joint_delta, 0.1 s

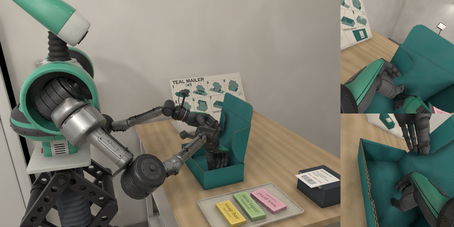R joints 41 30 -52 87 50 -55 -5, 529 -68 18, 0 0 -100, 71 70 0, 27, tips 15 26 124, 21 68 125, 4 67 125, -12 68 121, -27 70 110. L joints 17 8 -24 103 5 -50 86, 576 13 141, 41 -77 -49, -84 -53 12, 24, tips 15 -27 124, 21 -65 126, 4 -66 125, -12 -68 121, -27 -70 109. Torso joints 317. Base. Camera 117 -973 624, 24 91 -35, 96 -28 -5

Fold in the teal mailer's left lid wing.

R494498497491499511495499t501502500i500500501m500500500r500500500l500500500 L524506492481515491517501t500499500i500498500m500499500l500501500 B500500500
